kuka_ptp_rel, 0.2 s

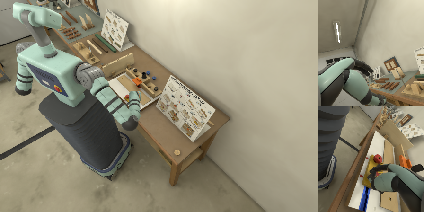R joints -19 56 -23 120 64 -54 -7, 221 -289 70, -9 -11 -99, 65 75 -14, 0, tips 28 66 79, 26 90 103, 4 33 54. L joints -30 18 46 105 102 -23 -35, 251 618 253, 78 14 -61, -46 -54 -71, 60, tips 12 -3 104, 18 -76 105, 4 -76 105. Torso joints 407. Base. Camera -431 -867 1182, 53 29 -80, 47 -88 0

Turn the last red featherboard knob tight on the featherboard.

R: PTP_REL {A1 3.82, A2 -0.42, A3 -0.97, A4 -2.21, A5 1.78, A6 -1.23, A7 0.35}
R: SET_index({index_x -0.5, index_y 2.6, index_z 0.1})
L: PTP_REL {A1 -0.08, A2 -0.15, A3 0.12, A4 0.12, A5 0.23, A6 -0.12, A7 -0.17}
L: GRIP(60.6)
